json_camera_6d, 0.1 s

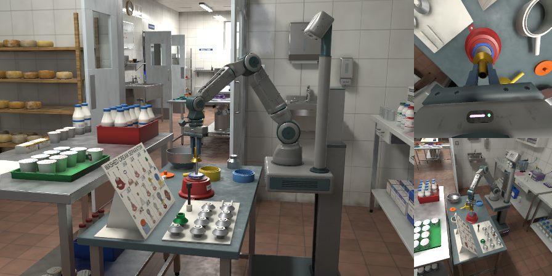R -50 63 1884, 1 98 19, -80 -10 59, 20. Base. Camera 609, 0 -98 -18
{"arm": {"position": [-0.050, 0.063, 1.884], "rotation": [-0.599, 0.155, -0.786, -0.801, -0.105, 0.589], "gripper": 0.020}, "base": [0.000, 0.000, 0.000]}

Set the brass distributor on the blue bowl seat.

{"arm": {"position": [-0.050, 0.071, 1.886], "rotation": [-0.599, 0.155, -0.786, -0.801, -0.104, 0.589], "gripper": 0.010}, "base": [0.000, 0.000, 0.000]}
